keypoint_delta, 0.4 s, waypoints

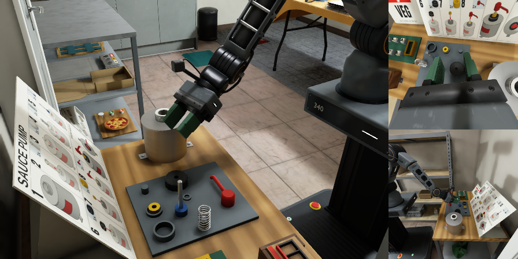R -46 406 658, -63 56 -54, -65 0 76, 42. Camera 577, -1 54 84, 100 2 0

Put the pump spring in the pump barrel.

R536534370538498480514498468
